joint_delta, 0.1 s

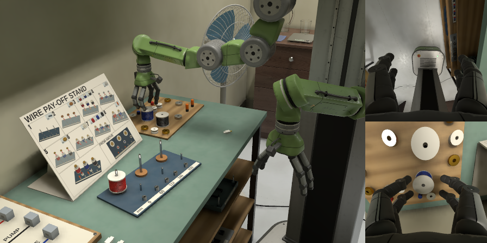R joints 76 16 49 32 41 -120 -42, 208 -702 86, 0 1 -100, 99 12 0, 58, tips 19 -37 147, 18 37 147, -18 37 147, -18 -37 146. L joints -28 -39 88 59 128 138 -114, 387 34 131, 0 0 -100, 0 -100 0, 126, tips 18 74 147, 18 -74 147, -18 -74 147, -18 74 147. Torso joints 733. Base. Camera 1205 430 748, -65 -61 -45, -67 74 -3

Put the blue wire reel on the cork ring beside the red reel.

R509521479495488515482501t500500500i500500500m500500500r500499500 L501500500499500500499500 B500500500
